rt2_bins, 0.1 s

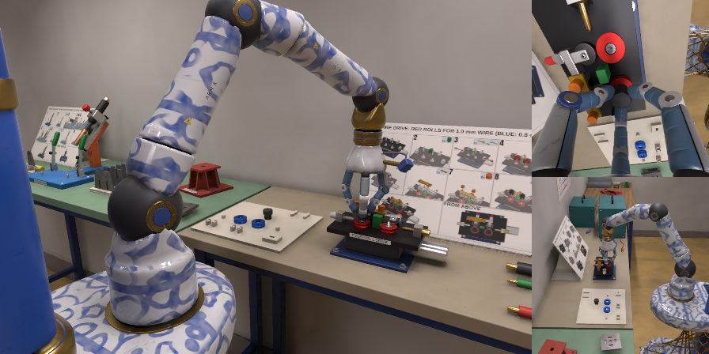R 481 -215 99, 0 1 -100, -73 68 0, 20, tips 0 -17 146, 16 10 146, -16 10 146. Base. Camera -300 -450 389, 82 52 -26, 53 -85 -2

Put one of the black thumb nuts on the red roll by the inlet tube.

0 128 128 128 128 130 93 246 128 129 128 127 128 127 128 127 127 128 128 128
